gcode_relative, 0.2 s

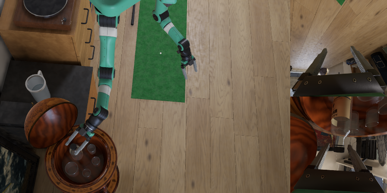R 324 -718 300, 8 -88 -46, 100 9 0, 62. L 330 200 50, 48 0 -88, 0 100 0, 80. Base. Camera 919 -827 2093, -29 30 -91, 65 76 4

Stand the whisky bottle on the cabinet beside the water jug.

T1 G91 G1 X-0.2 Y-0.2 Z0.0 A0.0 B0.0 C0.0 S21.6
